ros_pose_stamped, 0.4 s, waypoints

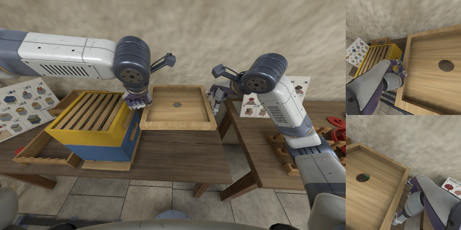R 502 -158 367, 1 24 -97, 100 -1 1, 72, tips 15 -13 123, 15 104 124, 6 43 74, -10 40 66, -22 39 60. L 444 95 378, -11 -18 -98, -79 -58 20, 0, tips 33 -78 95, 30 -110 121, 5 -40 64, -10 -38 59, -22 -37 54. Base. Head 0 46. Camera 131 0 683, 70 0 -72, 0 -100 0
right_pose: {position: {x: 0.5020, y: -0.1577, z: 0.3670}, orientation: {x: -0.703, y: -0.700, z: -0.089, w: 0.084}}
right_gripper: {position: 0.0721}
right_thumb: {thumb_x: 0.0154, thumb_y: -0.0132, thumb_z: 0.1227}
right_index: {index_x: 0.0155, index_y: 0.1044, index_z: 0.1241}
right_middle: {middle_x: 0.0065, middle_y: 0.0435, middle_z: 0.0742}
right_ring: {ring_x: -0.0102, ring_y: 0.0401, ring_z: 0.0657}
right_little: {little_x: -0.0217, little_y: 0.0387, little_z: 0.0598}
left_pose: {position: {x: 0.4441, y: 0.0947, z: 0.3781}, orientation: {x: 0.888, y: -0.448, z: -0.009, w: 0.106}}
left_gripper: {position: 0.0000}
left_thumb: {thumb_x: 0.0325, thumb_y: -0.0777, thumb_z: 0.0948}
left_index: {index_x: 0.0302, index_y: -0.1100, index_z: 0.1213}
left_middle: {middle_x: 0.0054, middle_y: -0.0399, middle_z: 0.0643}
left_ring: {ring_x: -0.0098, ring_y: -0.0378, ring_z: 0.0589}
left_little: {little_x: -0.0217, little_y: -0.0373, little_z: 0.0540}
base: {forward: 0.0000, left: 0.0000, turn_left: 0.000}
head: {pan: 0.001, tilt: 0.801}

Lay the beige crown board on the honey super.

right_pose: {position: {x: 0.5016, y: -0.1509, z: 0.3672}, orientation: {x: -0.703, y: -0.699, z: -0.094, w: 0.086}}
right_gripper: {position: 0.0734}
right_thumb: {thumb_x: 0.0364, thumb_y: -0.0130, thumb_z: 0.1217}
right_index: {index_x: 0.0215, index_y: 0.1114, index_z: 0.1211}
right_middle: {middle_x: 0.0066, middle_y: 0.0436, middle_z: 0.0751}
right_ring: {ring_x: -0.0102, ring_y: 0.0402, ring_z: 0.0658}
right_little: {little_x: -0.0214, little_y: 0.0387, little_z: 0.0598}
left_pose: {position: {x: 0.4422, y: 0.0871, z: 0.3784}, orientation: {x: 0.875, y: -0.470, z: -0.006, w: 0.113}}
left_index: {index_x: 0.0380, index_y: -0.0882, index_z: 0.1257}
left_middle: {middle_x: 0.0053, middle_y: -0.0399, middle_z: 0.0652}
left_ring: {ring_x: -0.0099, ring_y: -0.0374, ring_z: 0.0593}
left_little: {little_x: -0.0215, little_y: -0.0373, little_z: 0.0540}
base: {forward: 0.0016, left: 0.0305, turn_left: -0.003}
